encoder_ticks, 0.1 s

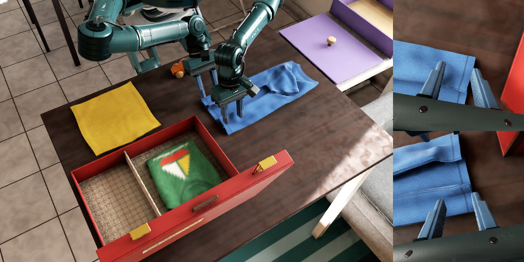R joints 102 37 -109 132 -123 81 104, 420 -118 50, 54 -4 -84, -6 -100 1, 40. L joints 93 -12 -95 53 83 -81 -117, 544 -118 52, 24 -1 -97, -5 -100 0, 40. Torso joints 259. Base. Camera 1060 -591 924, -49 32 -81, 55 83 0
3214,2468,806,3551,644,2974,3227,40,3103,1915,968,2655,2993,1127,717,40,259,0,0,2048

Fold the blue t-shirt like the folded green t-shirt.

3203,2465,800,3548,629,2972,3232,40,3094,1912,964,2649,2988,1134,716,40,259,0,0,2048
